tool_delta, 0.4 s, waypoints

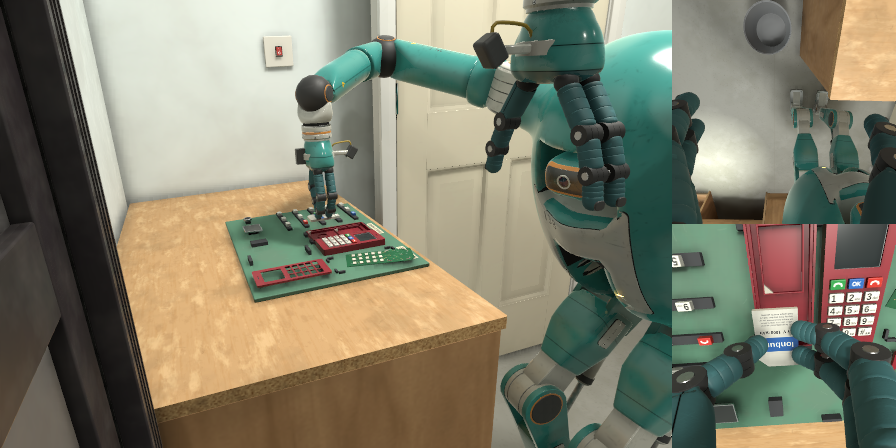R -45 285 897, 0 100 -3, 33 -3 -94, 18, tips 0 -22 145, 12 14 147, -12 14 146. L 198 111 434, 0 100 0, -31 0 95, 126, tips 0 75 145, 12 -74 147, -12 -74 147. Base. Camera 354, -2 33 94, 100 5 0

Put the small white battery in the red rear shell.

R557507519500501500485t500506498i500496499m500496499 L500500500
